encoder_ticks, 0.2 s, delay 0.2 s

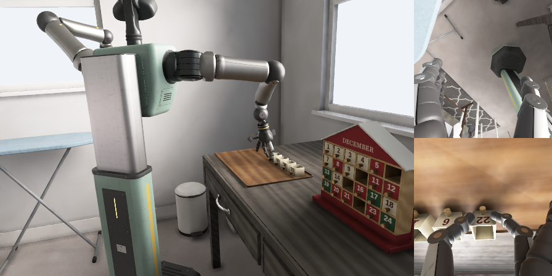R joints 81 57 -110 87 -61 -15 81, 530 -444 823, 11 -17 -98, 78 62 -2, 26, tips 0 -23 145, 23 103 129, 0 21 147, -23 100 131. L joints 8 132 0 125 -70 39 -141, 359 431 1196, 0 0 -100, 0 -100 0, 126, tips 0 76 145, 23 -74 147, 0 -74 147, -23 -74 147. Torso joints 795. Base. Camera -940 -756 1303, 88 41 -24, 40 -91 -5
2965,2700,795,3037,1353,1876,2971,26,0,-23,145,23,103,129,0,21,147,-23,100,131,2142,3551,2049,3470,1249,2490,443,126,0,76,145,23,-74,147,0,-74,147,-23,-74,147,795,0,0,2048

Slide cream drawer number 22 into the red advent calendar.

2936,2686,793,3004,1388,1876,2952,10,0,-15,145,23,103,129,0,11,147,-23,103,129,2142,3551,2049,3471,1249,2490,443,126,0,76,145,23,-74,147,0,-74,147,-23,-74,147,795,0,0,2048
